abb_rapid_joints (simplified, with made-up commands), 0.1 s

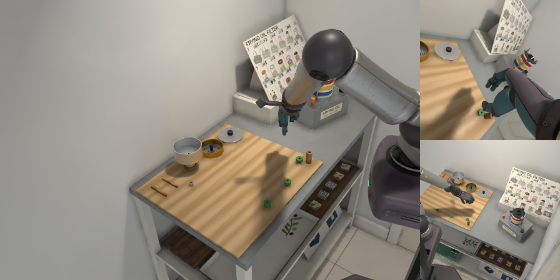R joints -32 51 -56 120 32 7 35, 460 -197 1029, 2 -6 -100, 33 -94 6, 33, tips 15 23 124, 24 71 125, 6 71 125, -10 40 66, -21 39 60. Torso joints 835. Base. Camera 198 854 1769, 39 -71 -59, -90 -42 -8
MoveAbsJ [-32.3,51.4,-56.4,119.6,32.5,7.4,35.1], v10, fine, tool0;
g_MoveTo 32.9;
Set_thumb [14.9,23.2,124.1];
Set_index [24.2,71.2,125.4];
Set_middle [6.4,71.0,125.1];
Set_ring [-9.9,40.0,65.9];
Set_little [-21.5,38.7,59.6];
Set_torso [834.8];
Set_base [0.0,0.0,0.0];

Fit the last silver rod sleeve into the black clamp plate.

MoveAbsJ [-43.1,63.6,-61.4,111.8,37.0,19.9,47.1], v500, fine, tool0;
g_MoveTo 32.7;
Set_thumb [15.1,23.0,124.1];
Set_middle [6.3,70.5,125.1];
Set_ring [-9.9,39.9,65.8];
Set_little [-21.3,38.6,59.6];
Set_base [0.0,0.1,0.0];
